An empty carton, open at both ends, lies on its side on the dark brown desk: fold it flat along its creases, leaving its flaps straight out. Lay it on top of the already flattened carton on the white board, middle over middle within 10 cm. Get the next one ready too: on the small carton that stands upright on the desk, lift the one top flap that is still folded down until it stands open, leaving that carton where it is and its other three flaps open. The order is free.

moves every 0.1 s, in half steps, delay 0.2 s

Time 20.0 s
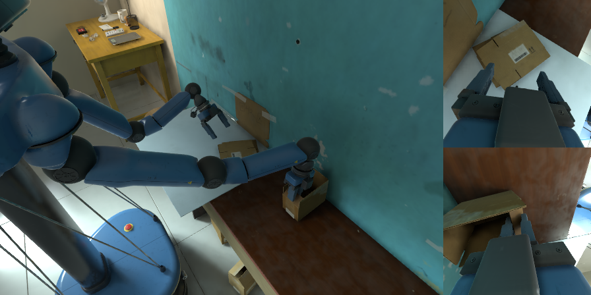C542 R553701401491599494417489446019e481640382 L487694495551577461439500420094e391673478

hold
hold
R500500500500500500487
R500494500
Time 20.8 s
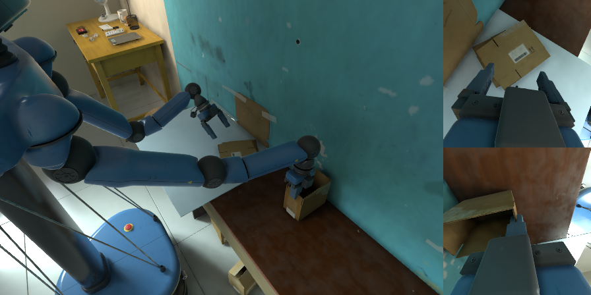C542 R553698401491599494417489446001e482640382 L487694495551577461439500420094e391673478

R500496500510500485500
R499502498514500480500
R498502497516500477500
R497502499517500474500
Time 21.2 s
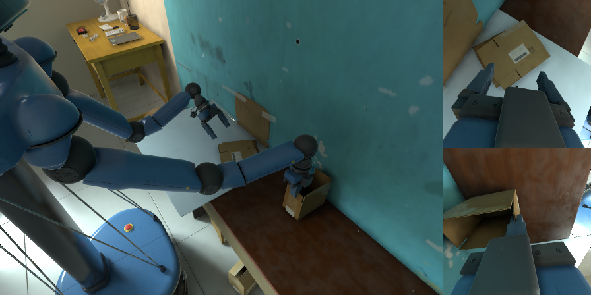C542 R553697401501600501416501446001e476649379 L487694495551577461439500420094e391673478

R497502499516500472500 L498498501
R497500499517500474500
R499500498516500477500
R499500498512500481500
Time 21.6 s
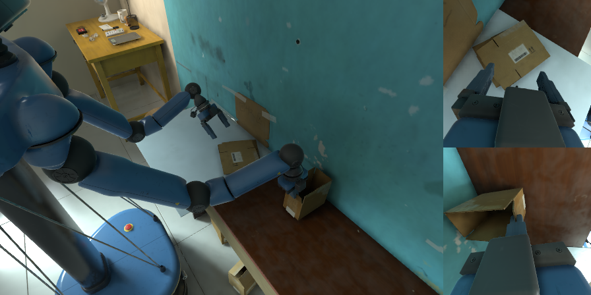C542 R553697401521597514419525447001e466663375 L487694495551577461439500420094e391673478

R499500498508500486525
R500500500505500493500
hold
hold
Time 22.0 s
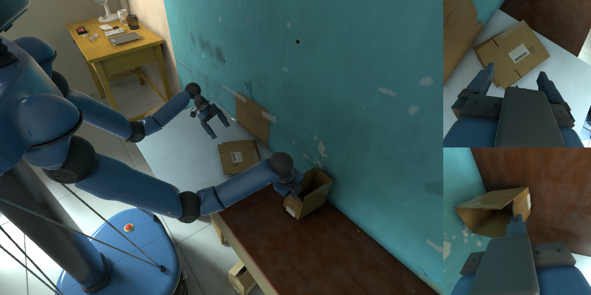C542 R553698401532593520422537449001e460668372 L487694495551577461439500420094e391673478

hold
hold
hold
hold
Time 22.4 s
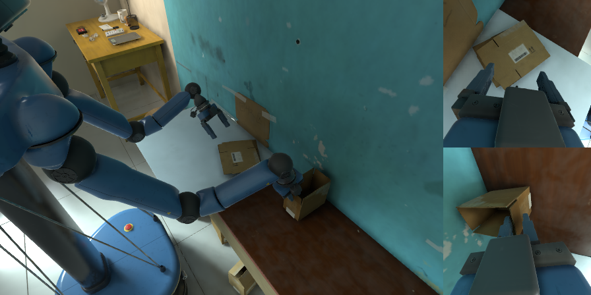C542 R553698401531593520422538450026e460668372 L487694495551577461439500420094e391673478

R497496499500500500540
R494482497501500497540
R489466493502500496540
R484448488504500495539
R480434486505500493500
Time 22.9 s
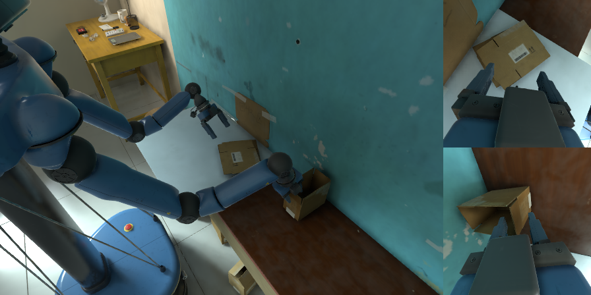C542 R552695400533592521423539450062e459669371 L487694495551577461439500420094e391673478

R478430485505500493500
R479434487503500494500
R482448489504500495500
R489464493502500496500
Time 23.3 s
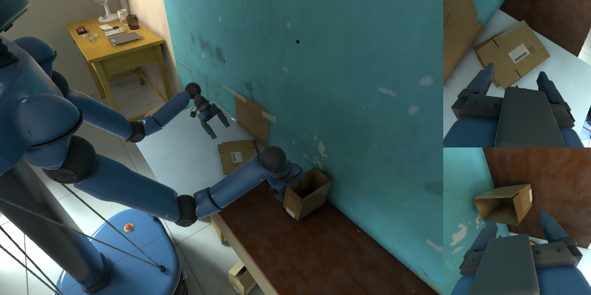C542 R547681397538589524425545451094e459670370 L487694495551577461439500420094e391673478

R495482496
hold
hold
hold
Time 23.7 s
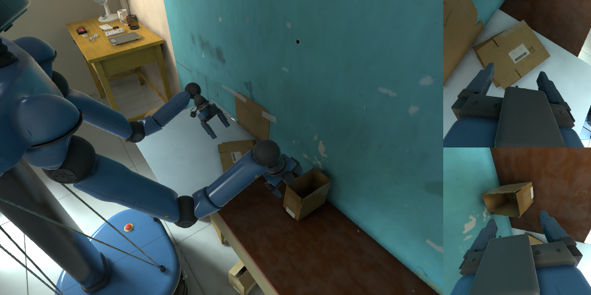C542 R545674396540588525426547452094e459670369 L487694495551577461439500420094e391673478

hold
hold
hold
hold
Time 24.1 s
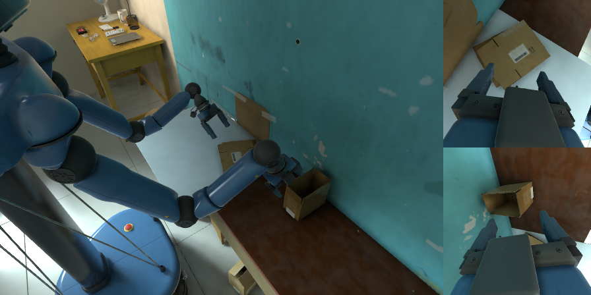C542 R545674396540588525426547452094e459670369 L487694495551577461439500420094e391673478

hold
hold
hold
hold
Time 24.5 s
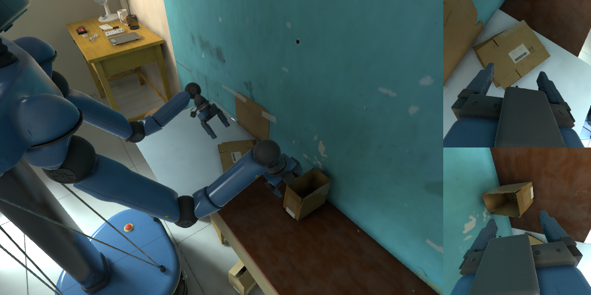C542 R545674396540588525426547452094e459670369 L487694495551577461439500420094e391673478

done
